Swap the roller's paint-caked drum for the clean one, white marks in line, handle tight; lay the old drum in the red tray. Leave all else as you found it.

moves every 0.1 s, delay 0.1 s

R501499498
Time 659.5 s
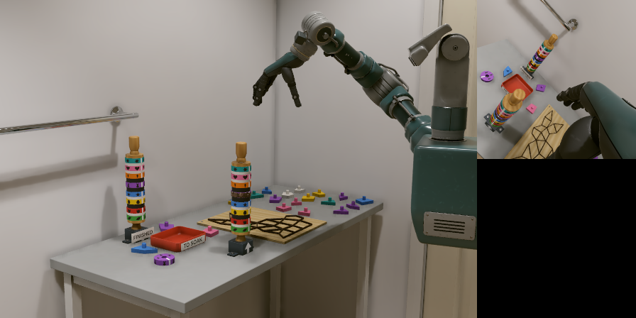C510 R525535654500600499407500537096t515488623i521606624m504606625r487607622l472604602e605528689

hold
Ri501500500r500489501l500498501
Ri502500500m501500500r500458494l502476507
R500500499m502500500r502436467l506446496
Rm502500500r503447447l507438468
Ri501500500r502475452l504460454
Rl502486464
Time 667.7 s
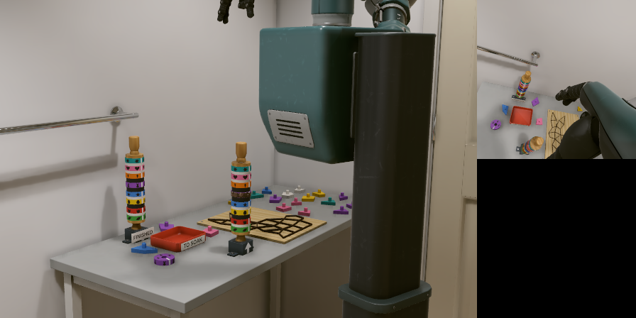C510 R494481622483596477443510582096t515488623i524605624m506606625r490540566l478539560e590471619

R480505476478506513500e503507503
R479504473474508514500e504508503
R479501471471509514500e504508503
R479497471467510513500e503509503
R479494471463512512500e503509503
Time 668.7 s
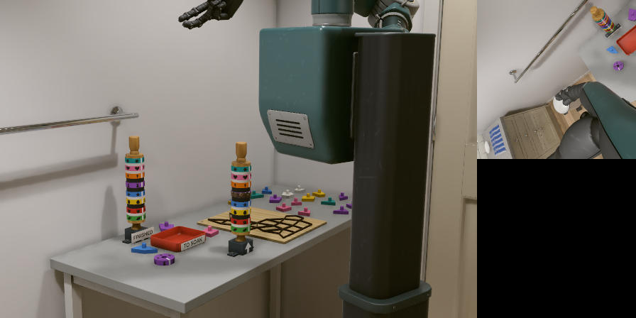C510 R472470596432501426460584538096t515488623i524605624m506606625r490540566l478539560e593479622

R485478503442518501500e505509502
R485481512441518499500e504508502
R487484520439518498500e504509502
R489490527437518497500e505508501
R491497533435518497500
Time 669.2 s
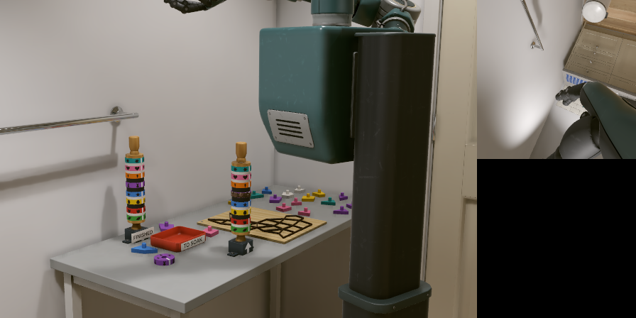C510 R464459607414450487462578451096t515488623i524605624m506606625r490540566l478539560e595482623

R494504537435517497500
R497514540434517497500
R500522541434517498500
R503529540435518499500
R506537537436518500500e504507501
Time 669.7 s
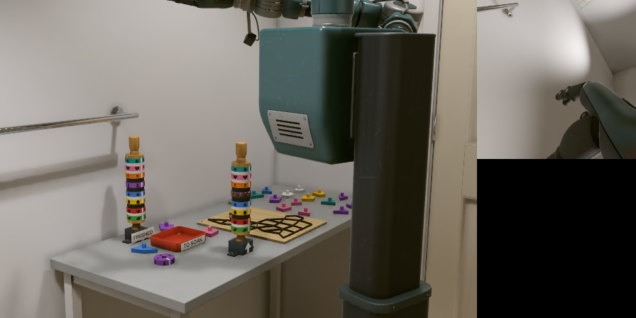C510 R463471634423496563438483423096t515488623i524605624m506606625r490540566l478539560e597485623

R509542534438519502500e505508501
R513547530440521503500e505506500
R516550525443523503500e504505500
R519551520447524503500e503505500
R521551515451525503500e503505500
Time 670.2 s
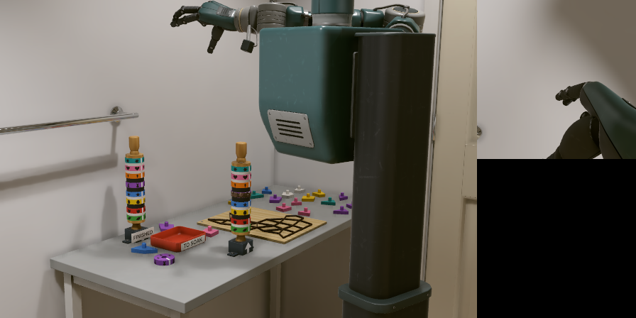C510 R471497648445559559424435494096t515488623i524605624m506606625r490540566l478539560e599488623

R523550511455526503500e505502499
R524548506459526503500e504502499
R525545502463526502500e502504500
R525542499467526501500e503503500
R525538497472525500500e502503500
